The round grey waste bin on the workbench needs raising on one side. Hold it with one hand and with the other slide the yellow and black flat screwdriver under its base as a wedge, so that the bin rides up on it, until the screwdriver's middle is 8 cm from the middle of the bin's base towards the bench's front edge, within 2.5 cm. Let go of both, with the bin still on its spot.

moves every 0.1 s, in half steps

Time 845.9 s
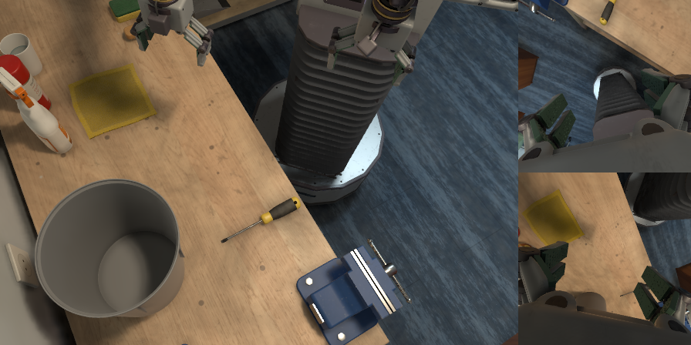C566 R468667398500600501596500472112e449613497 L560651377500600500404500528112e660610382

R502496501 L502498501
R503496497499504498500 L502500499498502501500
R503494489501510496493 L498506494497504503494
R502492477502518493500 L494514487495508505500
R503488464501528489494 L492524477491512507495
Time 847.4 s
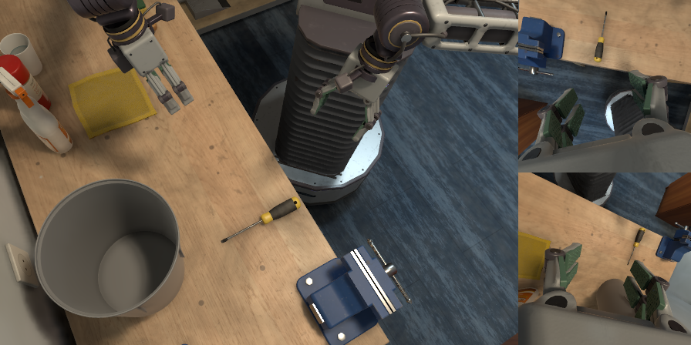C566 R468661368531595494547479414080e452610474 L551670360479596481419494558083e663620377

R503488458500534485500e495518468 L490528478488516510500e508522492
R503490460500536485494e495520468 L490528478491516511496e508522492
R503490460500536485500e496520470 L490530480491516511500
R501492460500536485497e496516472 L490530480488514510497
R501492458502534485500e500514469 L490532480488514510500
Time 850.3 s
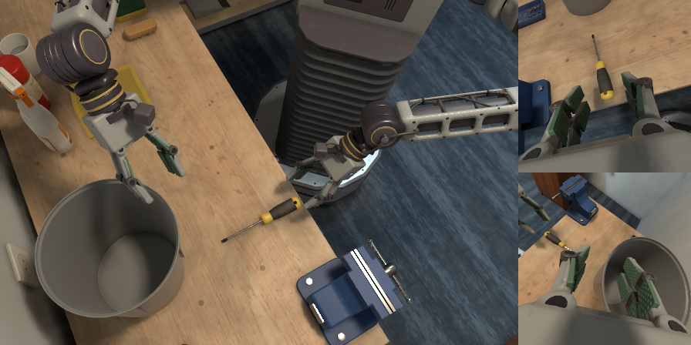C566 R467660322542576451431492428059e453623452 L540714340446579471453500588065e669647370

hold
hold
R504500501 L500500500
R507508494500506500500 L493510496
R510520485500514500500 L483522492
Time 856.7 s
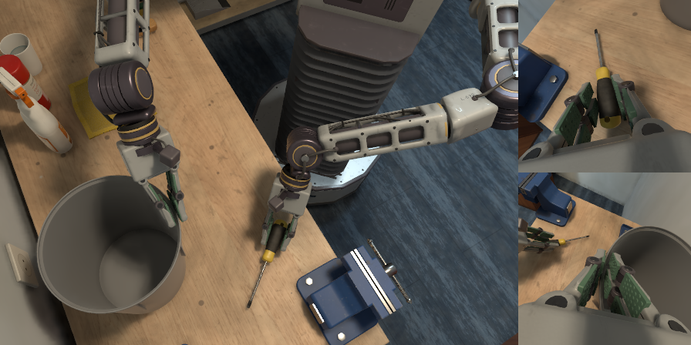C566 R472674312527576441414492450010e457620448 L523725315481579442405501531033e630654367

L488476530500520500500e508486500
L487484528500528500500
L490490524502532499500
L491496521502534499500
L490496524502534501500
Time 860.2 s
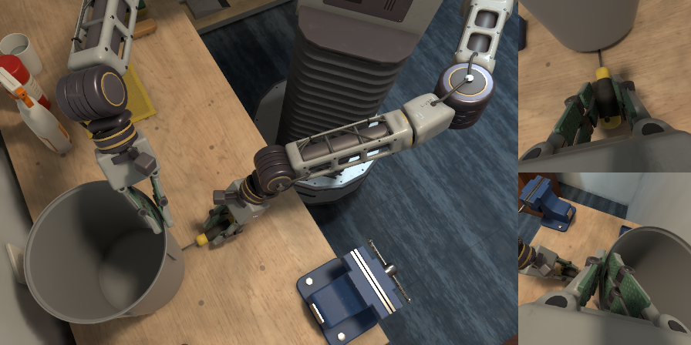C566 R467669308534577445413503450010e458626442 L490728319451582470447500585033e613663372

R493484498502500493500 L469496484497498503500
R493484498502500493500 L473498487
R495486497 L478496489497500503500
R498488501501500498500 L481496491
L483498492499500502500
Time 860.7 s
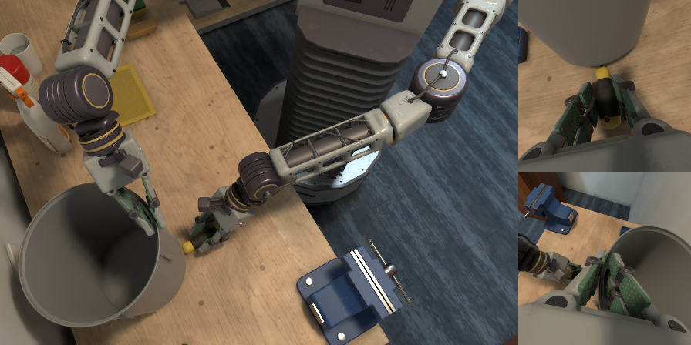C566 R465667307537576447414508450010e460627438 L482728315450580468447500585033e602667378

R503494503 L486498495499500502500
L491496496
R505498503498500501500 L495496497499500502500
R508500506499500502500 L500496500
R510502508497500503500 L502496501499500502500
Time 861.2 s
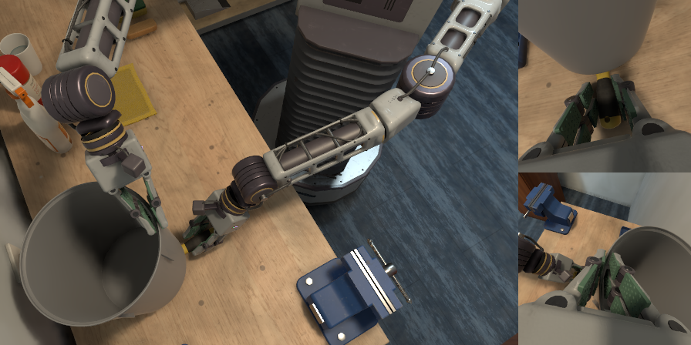C566 R465667307536576446413506450010e460627439 L479728313449580468447500585033e597669381

R508500506499500502500
hold
hold
R505498503500498500540 L505496505500500500529
R503498503500500500540
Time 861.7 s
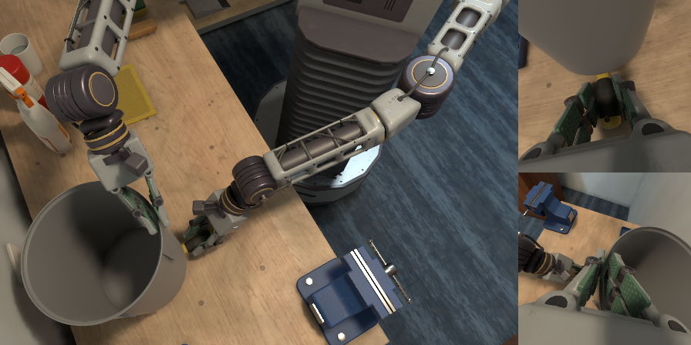C566 R466668308536576446414505450017e459627440 L479728313448579468447500585039e597669381

R503498503500500500540
L505494503
hold
hold
R503494503
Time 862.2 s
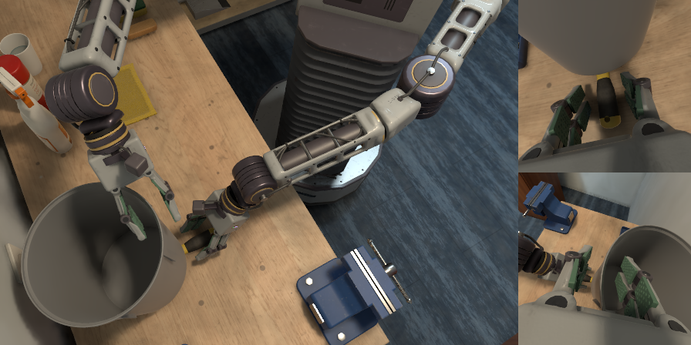C566 R466668308536576446414505450052e459627440 L479728313448579468447500585062e597669381

R498486509 L510486508
R494476516 L520474513e520478484
R488458530 L533454520e544466471
R482444540 L540438526e556458468
R480434549 L547430528
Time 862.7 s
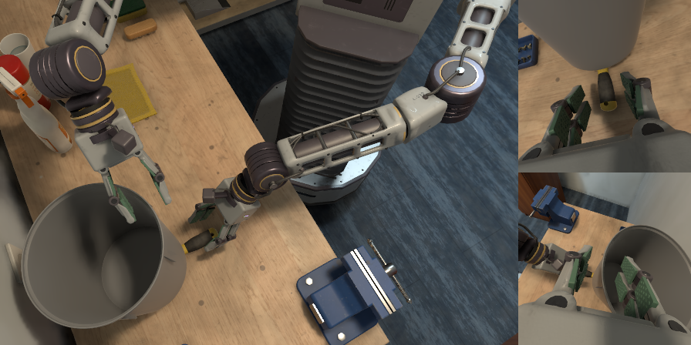C566 R462659314536576446414505450052e457624445 L486719317448579467447500585063e607661375

R482430555 L550424530
R485430560 L550424532
R487428559 L550422532
R491438550 L545432527e543464490
R496456536 L534450520e530472496
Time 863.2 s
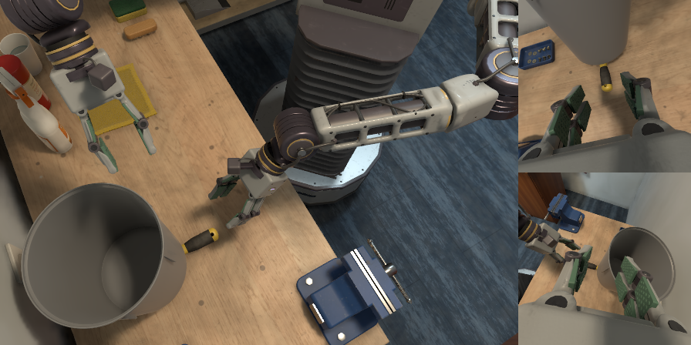C566 R458642328536576446414505450052e453618457 L498701325448579467447500585062e624649369

R498474521 L520472511
L508488506
R502496501
hold
hold
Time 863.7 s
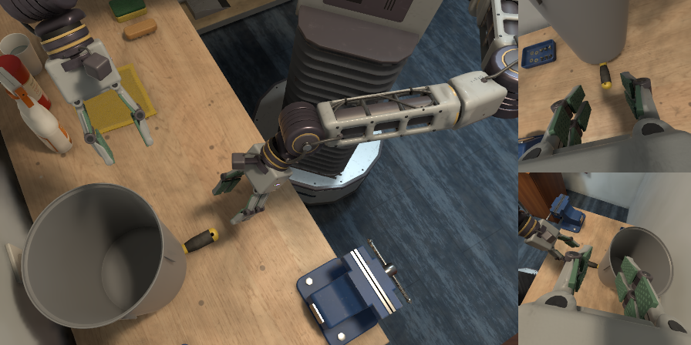C566 R457640329536576446414506450052e453617459 L499699326448579468447500585062e627646369

hold
hold
R503496503
R503496503 L504496501
hold
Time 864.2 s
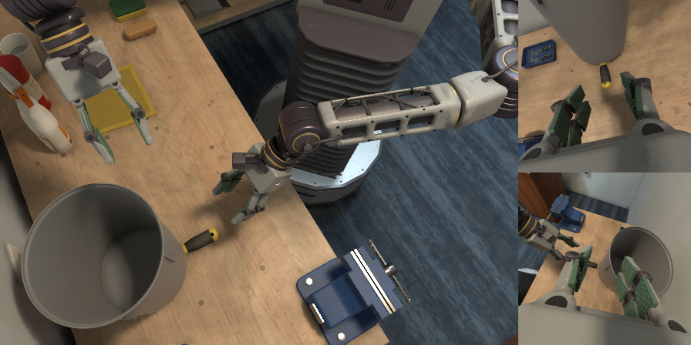C566 R457640330536576446414505450052e453617459 L499699326448579468447500585062e627646369

R505496503
hold
hold
hold
hold
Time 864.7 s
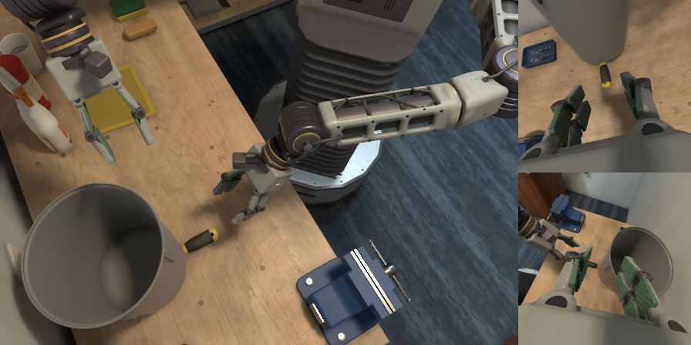C566 R457640330536576446414505450052e453617459 L499698326448579468447500585062e627646369

done
